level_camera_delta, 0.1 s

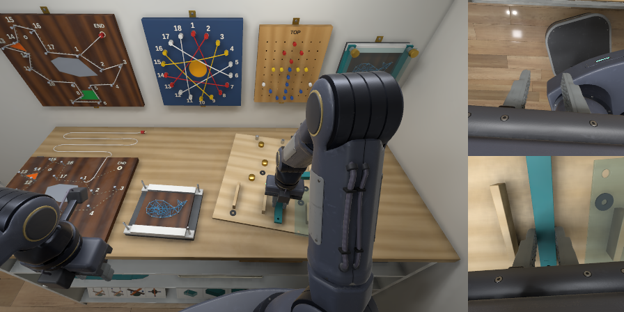R 153 668 401, 0 100 0, 98 0 -17, 23. L -271 482 134, 0 100 0, 100 0 -6, 40. Base. Head -16 47. Camera 703, 0 73 68, 100 0 0

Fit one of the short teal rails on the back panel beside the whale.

R501497500500500500490 L500500500 B500500500
